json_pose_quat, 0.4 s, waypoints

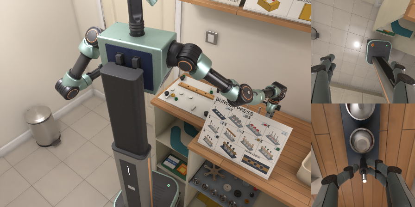R 411 -648 72, 2 0 -100, 97 -23 2, 18, tips 0 -19 145, 12 16 146, -12 16 147. L 215 282 127, 0 0 -100, 0 -100 0, 126, tips 0 75 145, 12 -74 147, -12 -74 147. Base. Camera -868 -537 1203, 67 33 -66, 42 -91 -3
{"right": {"position": [0.411, -0.648, 0.072], "rotation": [0.008, 0.785, 0.619, 0.008], "gripper": 0.018, "thumb": [0.000, -0.019, 0.145], "index": [0.012, 0.016, 0.146], "middle": [-0.012, 0.016, 0.147]}, "left": {"position": [0.215, 0.282, 0.127], "rotation": [0.000, -1.000, 0.000, -0.001], "gripper": 0.126, "thumb": [0.000, 0.075, 0.145], "index": [0.012, -0.074, 0.147], "middle": [-0.012, -0.074, 0.147]}, "base": [0.000, 0.000, 0.000]}

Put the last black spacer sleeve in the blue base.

{"right": {"position": [0.428, -0.641, 0.143], "rotation": [0.009, 0.785, 0.619, 0.007], "gripper": 0.031, "thumb": [0.000, -0.024, 0.145], "index": [0.012, 0.024, 0.146], "middle": [-0.012, 0.024, 0.147]}, "left": {"position": [0.214, 0.282, 0.127]}}
